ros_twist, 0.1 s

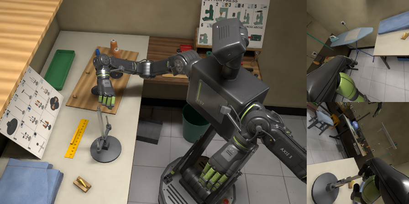R 408 -352 232, 40 23 -88, 12 95 30, 13, tips 17 28 107, 17 67 108, 6 43 74, -10 40 66, -21 39 60. L 342 257 448, 0 -1 -100, -100 0 0, 96, tips 15 12 123, 21 -106 124, 4 -106 125, -13 -107 122, -28 -104 102. Base. Camera 793 489 1311, -41 -52 -75, -80 60 2

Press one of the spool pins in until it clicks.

right_twist: {linear: {x: 0.037, y: 0.023, z: 0.000}, angular: {x: 0.06, y: 0.67, z: -0.14}}
right_gripper: {position: 0.013}
right_thumb: {thumb_x: 0.000, thumb_y: 0.000, thumb_z: 0.000}
right_index: {index_x: 0.000, index_y: 0.000, index_z: 0.000}
right_middle: {middle_x: 0.000, middle_y: 0.000, middle_z: 0.000}
right_ring: {ring_x: 0.000, ring_y: 0.000, ring_z: 0.000}
right_little: {little_x: 0.000, little_y: 0.000, little_z: 0.000}
left_twist: {linear: {x: 0.003, y: -0.001, z: -0.001}, angular: {x: 0.00, y: 0.00, z: 0.00}}
left_gripper: {position: 0.096}
left_thumb: {thumb_x: 0.000, thumb_y: 0.000, thumb_z: 0.000}
left_index: {index_x: 0.000, index_y: 0.000, index_z: 0.000}
left_middle: {middle_x: 0.000, middle_y: 0.000, middle_z: 0.000}
left_ring: {ring_x: 0.000, ring_y: 0.000, ring_z: 0.000}
left_little: {little_x: 0.000, little_y: 0.000, little_z: 0.000}
cmd_vel: {linear: {x: 0.000, y: 0.000}, angular: {z: 0.00}}
